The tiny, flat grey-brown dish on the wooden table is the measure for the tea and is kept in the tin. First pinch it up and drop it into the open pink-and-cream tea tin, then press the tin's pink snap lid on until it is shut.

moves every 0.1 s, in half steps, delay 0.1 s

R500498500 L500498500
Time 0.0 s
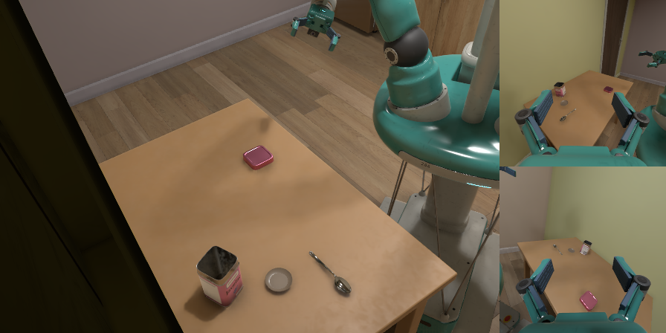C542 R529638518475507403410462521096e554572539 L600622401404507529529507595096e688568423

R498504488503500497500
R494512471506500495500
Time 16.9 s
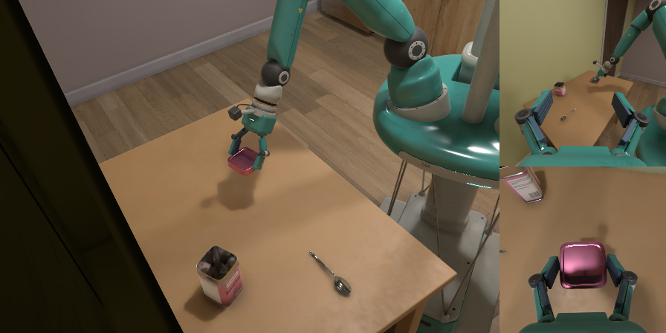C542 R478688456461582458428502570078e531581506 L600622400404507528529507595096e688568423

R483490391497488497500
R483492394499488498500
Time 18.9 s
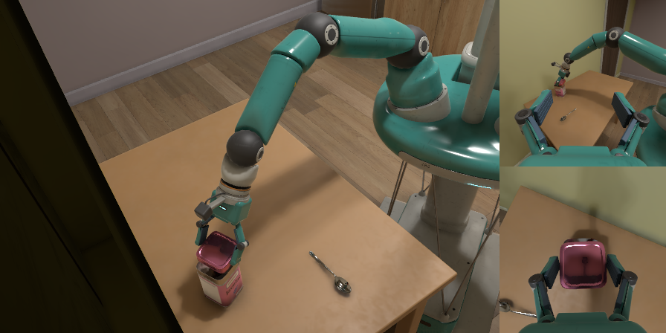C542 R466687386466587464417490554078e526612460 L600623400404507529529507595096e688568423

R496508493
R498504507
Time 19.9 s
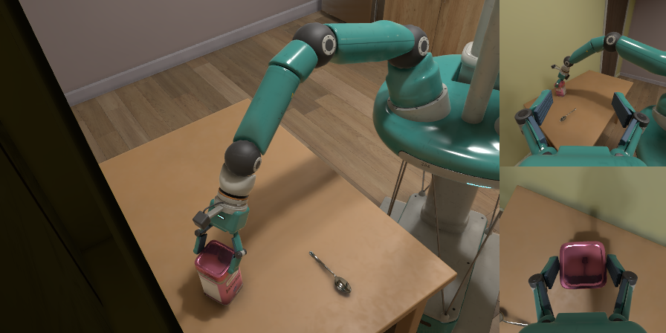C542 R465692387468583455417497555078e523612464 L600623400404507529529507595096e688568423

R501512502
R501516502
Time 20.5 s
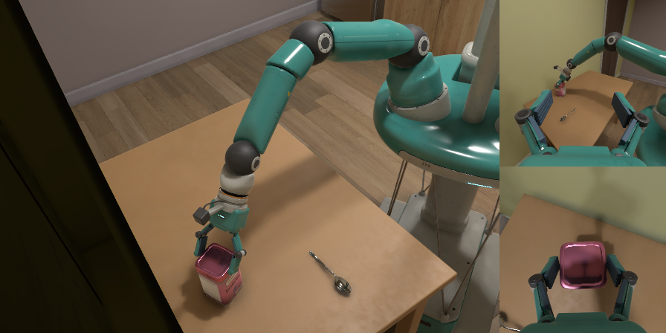C542 R465693387467581451417499555079e522613465 L600622401404507529529507595096e688568423

hold
hold
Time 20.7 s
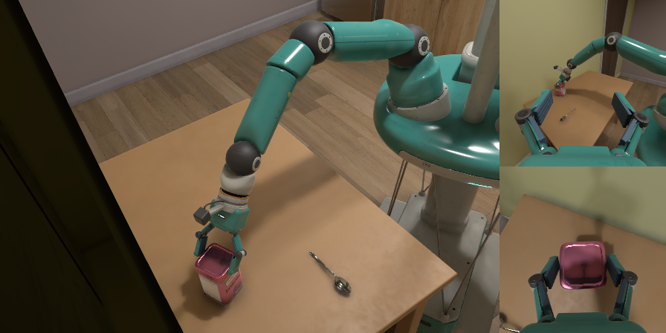C542 R464693387467580451417499555079e522613465 L600622401404507529529507595096e688568423

R501536502
R501542502
R501542502
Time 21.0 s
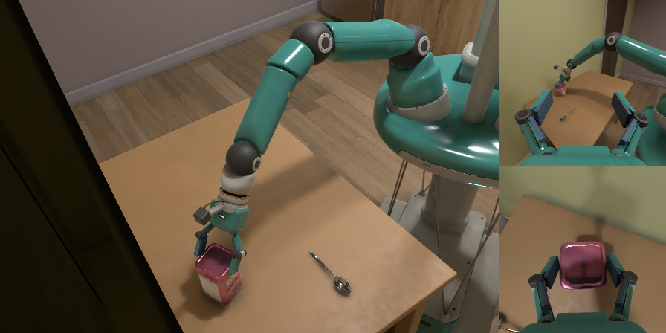C542 R464694387467580451417499555079e522613465 L600622401404507529529507595096e688568423

hold
hold
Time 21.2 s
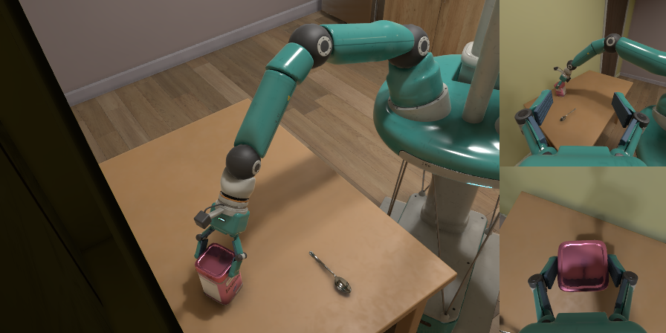C542 R464696387467581451417499555079e522614465 L600623401404507529529507595096e688568423

hold
R503510503
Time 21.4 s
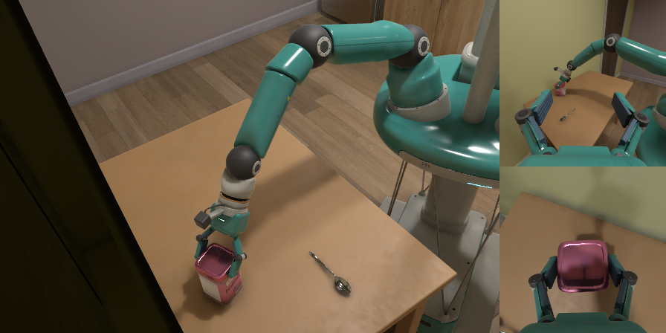C542 R464696387467581451417499555078e522614465 L600622401404507529529507595096e688568423

R503502503503500497511
R503500503
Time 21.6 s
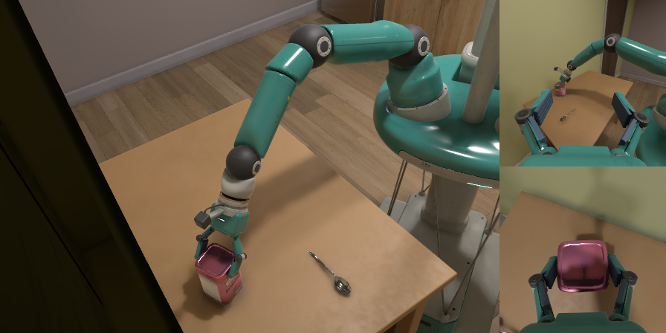C542 R464696387467581451417500555078e522614465 L600623400404507529529507595096e688568423

hold
hold
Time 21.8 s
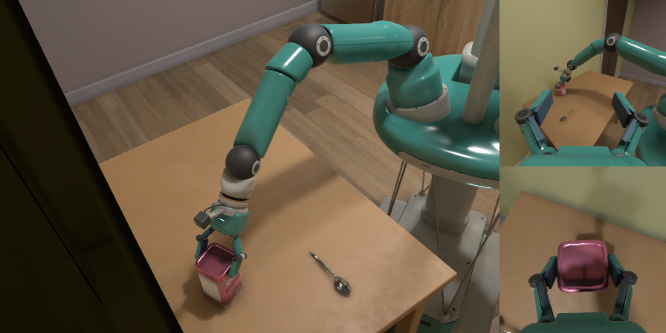C542 R465696387468581452417500555083e522614465 L600623400404507529529507595096e688568424

R502496499
R502496499
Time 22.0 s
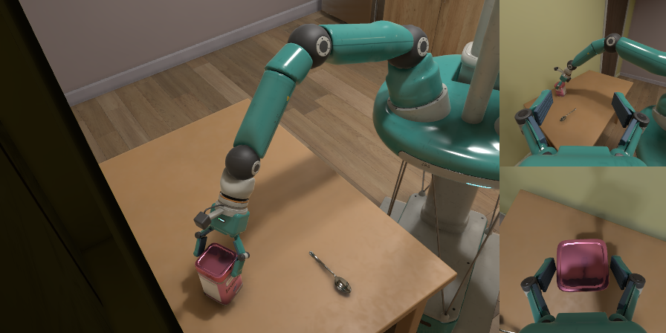C542 R465696387468582452417500555089e522614465 L600622400404507529529507595096e688568424

R500494500
R501478502 L501498502
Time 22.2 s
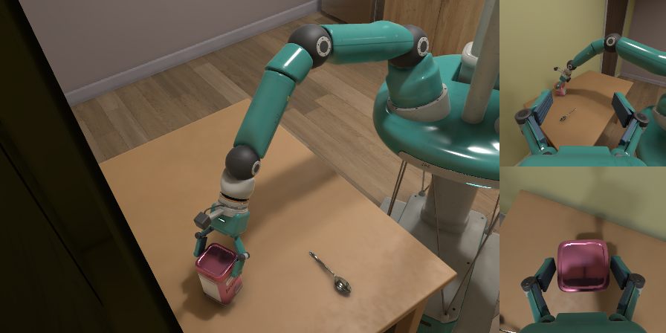C542 R465696387468582452417500555089e522614465 L600622400404507529529507595096e688568424

R501458502
R498450501
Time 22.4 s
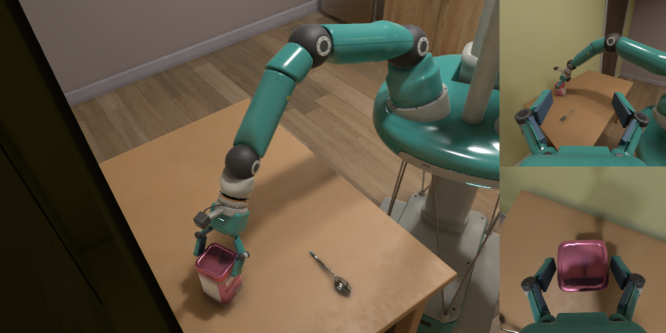C542 R465694387468582452417500555089e523611465 L600622400404507529529507595096e688568423

R498456501
R498472501
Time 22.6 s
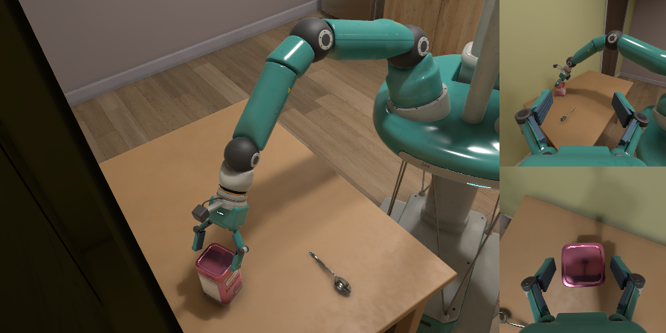C542 R465689387468582452417500555089e523609466 L600622400404507529529507595096e688568424

R501488502
hold
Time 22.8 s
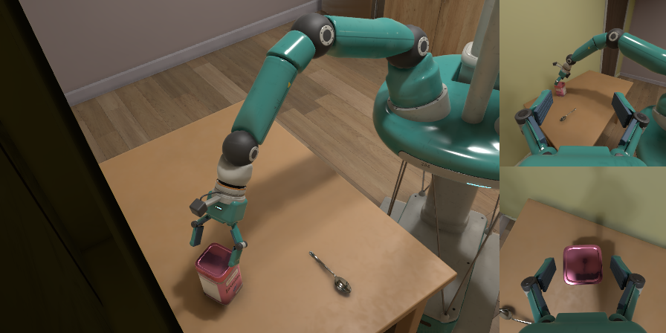C542 R464686387468582452417500555089e523608466 L600622400404507529529507595096e688568423

R500498500500500500460
R500498500500500500460
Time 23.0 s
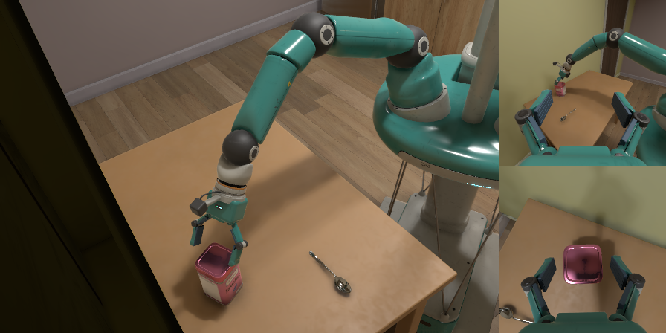C542 R464686387468582452417500555089e523608466 L600622400404507529529507595096e688568424

R501498502500500500460
hold
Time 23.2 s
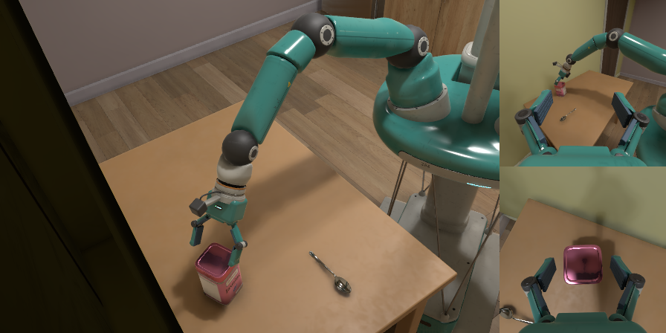C542 R465686387468582452417500555084e523608466 L600622400404507529529507595096e688568424

R500496500500500500460
R500496500500500500467
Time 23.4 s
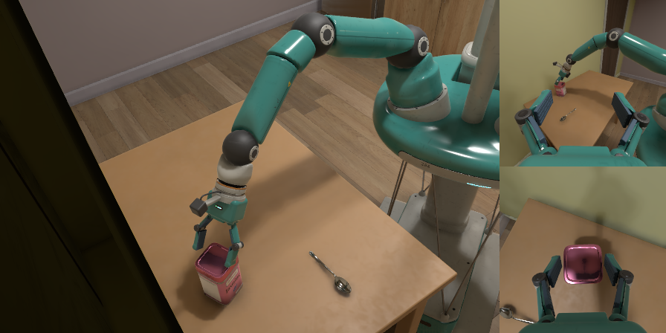C542 R464686387468582452417500555059e523608466 L600622400404507529529507595096e688568424

hold
R501498502
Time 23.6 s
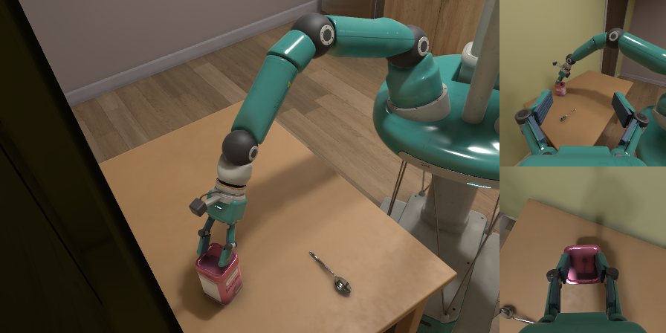C542 R465686387468582452417500555040e523608466 L600622400404507529529507595096e688568424

hold
R501504502
R500512500
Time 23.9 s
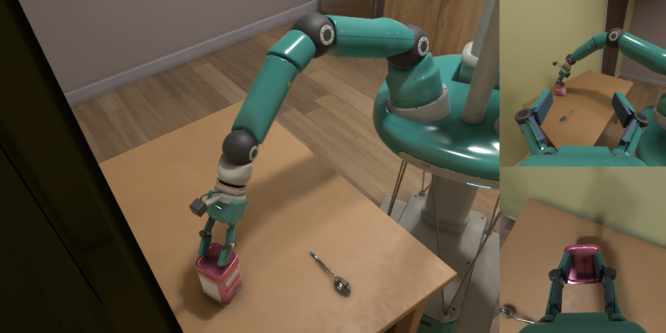C542 R465686387468582452417500555040e523608466 L600622400404507529529507595096e688568423

R500518500
R498518501
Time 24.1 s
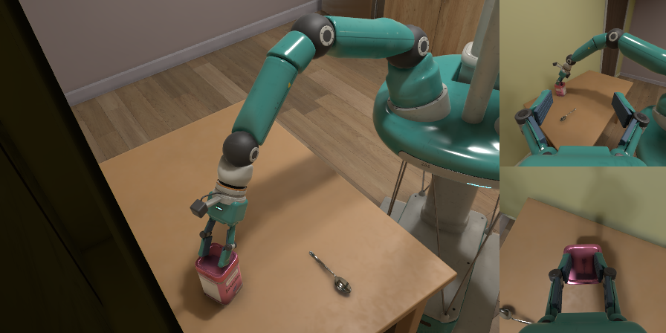C542 R464688387468582452417500555040e523609466 L600622400404507529529507595096e688568423

R500528503
R500534503
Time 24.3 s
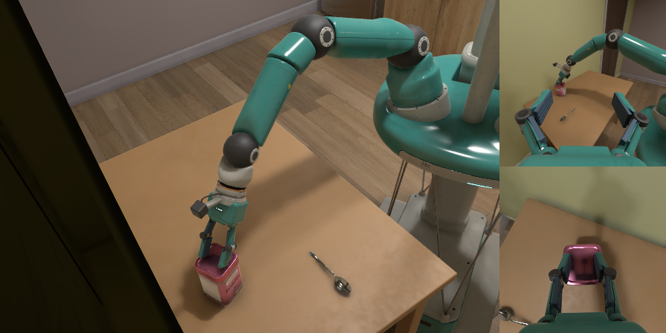C542 R464688387467581451417500555040e523610466 L600622401404507529529507595096e688568423

R500542503
R501548502
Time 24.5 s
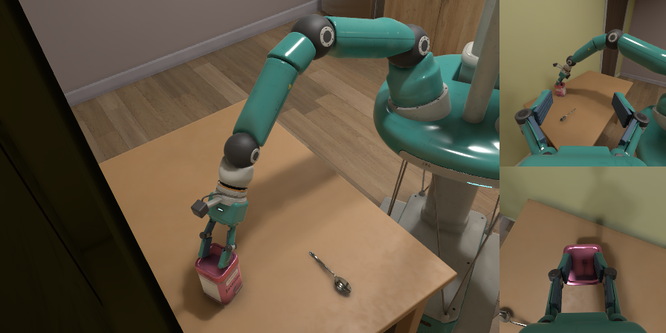C542 R464688387467580450417500555040e523610466 L601622401404507529529507595096e688568423

R501552502
R500554503
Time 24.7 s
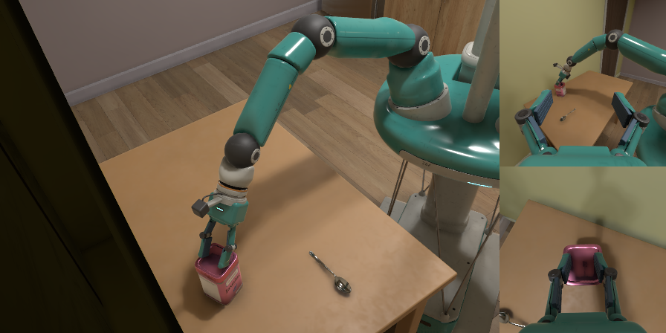C542 R465688387466580450417500555041e523610466 L601622401404507529529507595096e688568423

hold
hold
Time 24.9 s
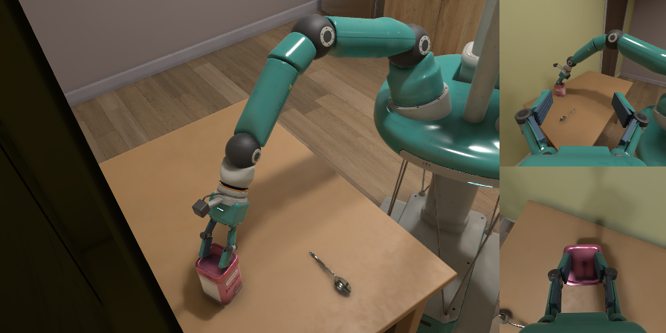C542 R465688387466580450417500555041e523610466 L601622401404507529529508595096e688568423

R500538503
R500522503
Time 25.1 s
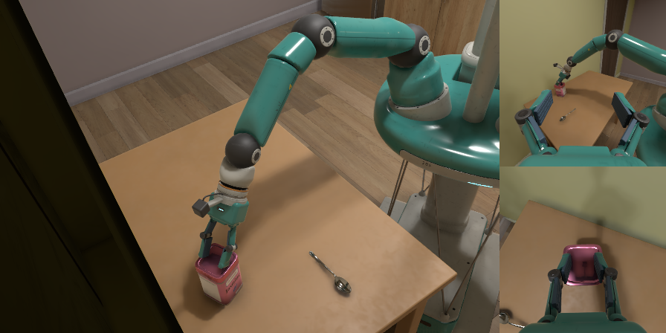C542 R465688387466580450417500555041e523610466 L601622401404507529529507595096e688568423

R500508503
R501494502506500498540
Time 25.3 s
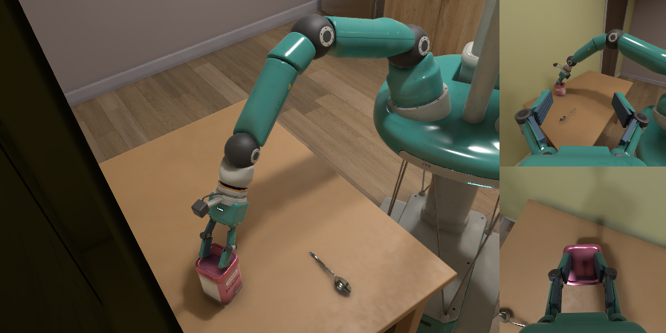C542 R465688387467581451417500555040e523609466 L600623401404507529529507595096e688568423

R500492503503500500540
R498494501500500500540
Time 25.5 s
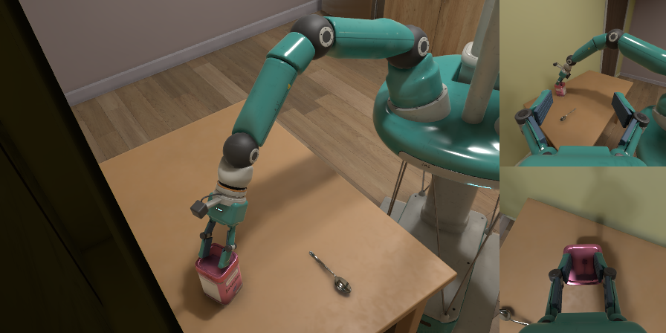C542 R465688387468582452417500555045e523609466 L600623400404507529529507595096e688568424

R501496502500500500540
R501496502500500500537
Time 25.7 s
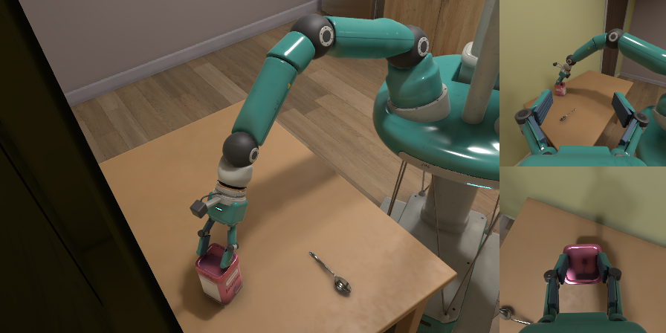C542 R464688387468582452417500555063e523609466 L600622400404507529529507595096e688568424

hold
hold
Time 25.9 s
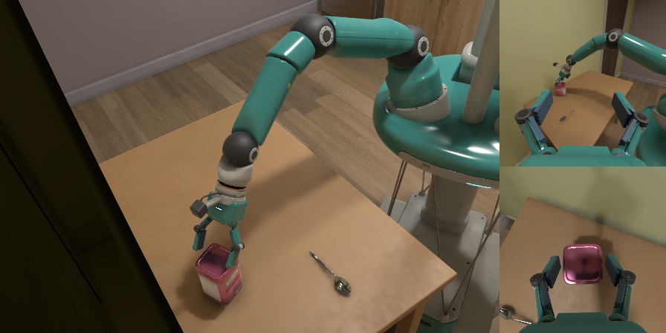C542 R465687387468582452417500555089e523609466 L600622400404507529529507595096e688568424

R500498500
R500500500
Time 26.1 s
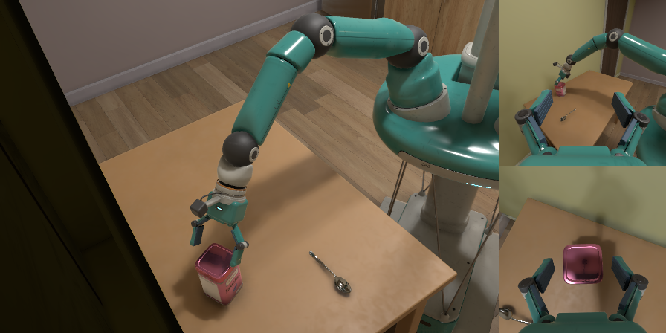C542 R465687387468582452417500555093e523609466 L600622400404507529529507595096e688568424

R500514500
R500526500
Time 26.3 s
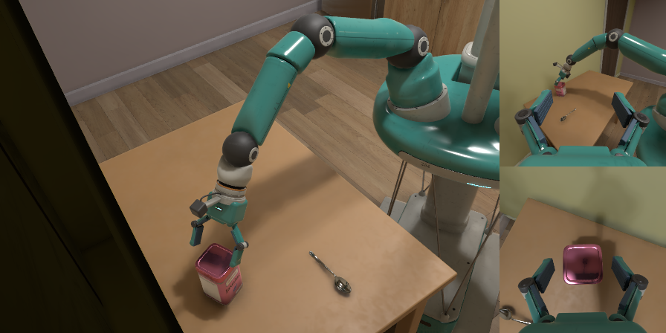C542 R464688387468582452417500555093e523610466 L600622400404507529529507595096e688568424

R500528500
R498522501
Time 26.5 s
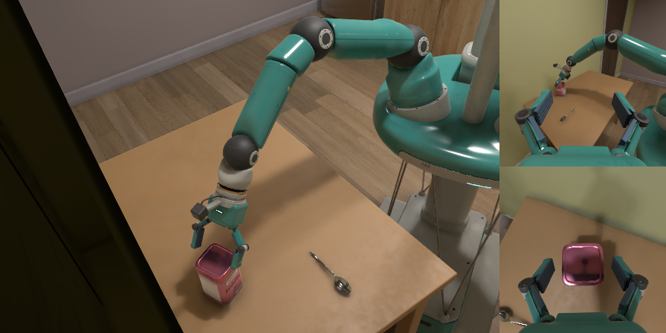C542 R464691387468582452417500555093e522611465 L600622400404507529529507595096e688568424

R501512502
hold
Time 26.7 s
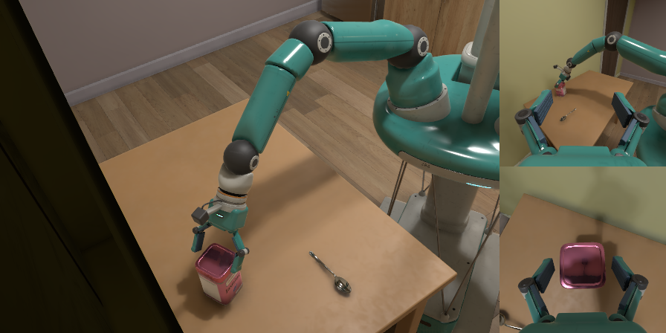C542 R464694387468582452417500555093e522613465 L600622400404507529529507595096e688568424

hold
R500496500500500500479
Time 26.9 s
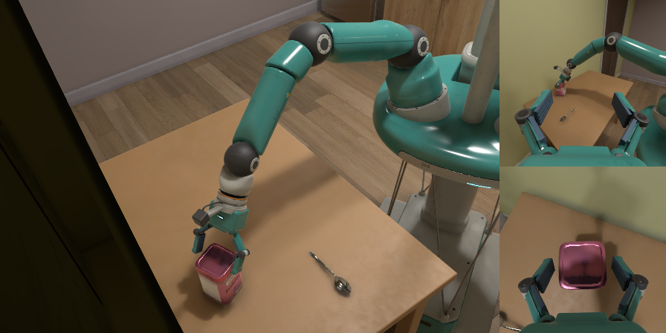C542 R464694387468582452417500555093e522613465 L600622400404507529529507595096e688568424

hold
hold
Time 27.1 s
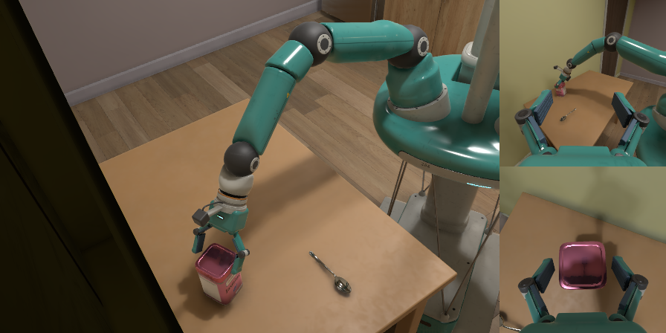C542 R464694387468582452417500555091e522613465 L600622400404507529529507595096e688568424

hold
hold
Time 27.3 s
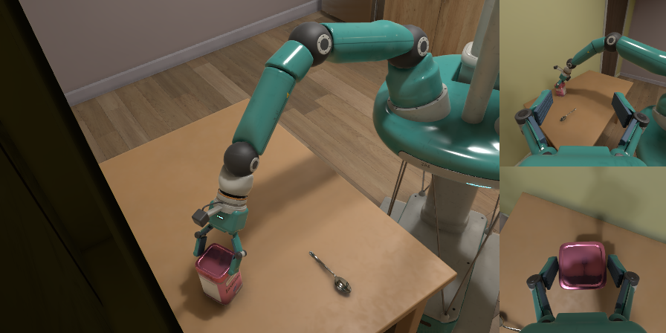C542 R464694387468582452417500555079e522613465 L600622400404507529529507595096e688568424

hold
hold
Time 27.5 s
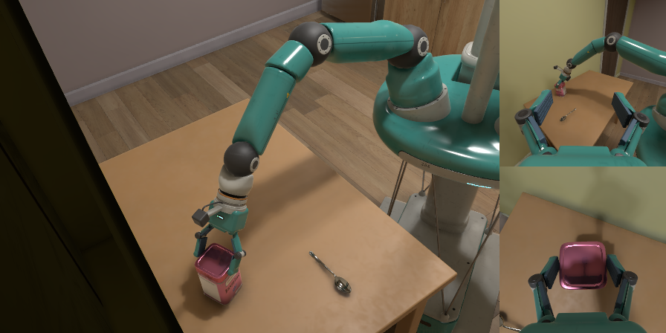C542 R464694387468582452417500555079e522613465 L600622400404507529529507595096e688568423

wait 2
R501496502
R501490502
R500486500
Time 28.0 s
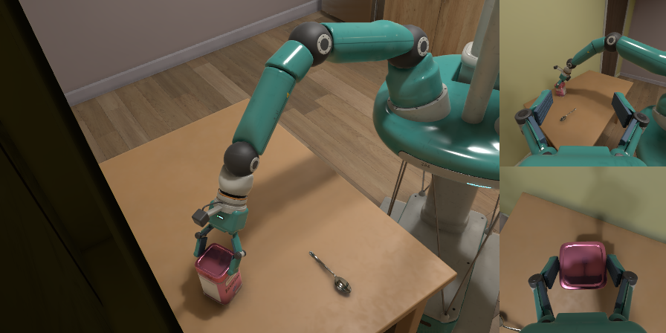C542 R464694387468582452417500555079e522612465 L600623400404507529529507595096e688568423

R500484500
hold
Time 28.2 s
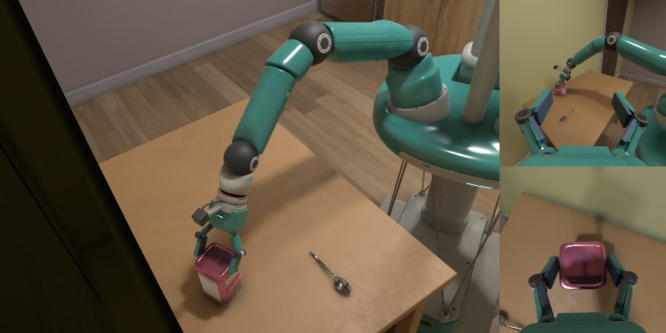C542 R464693387468582452417500555079e522612465 L600623400404507529529507595096e688568423

hold
hold
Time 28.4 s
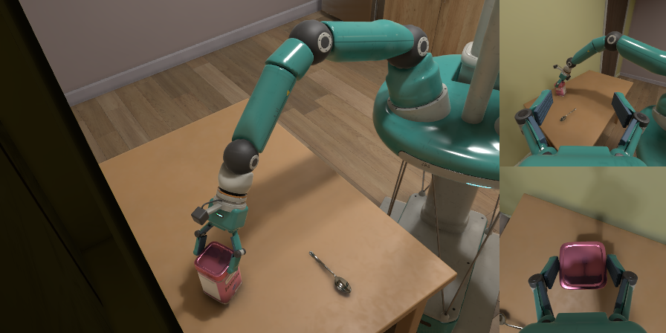C542 R464692387468582452417500555079e522612465 L600622400404507529529507595096e688568424

R501500502
R501504502
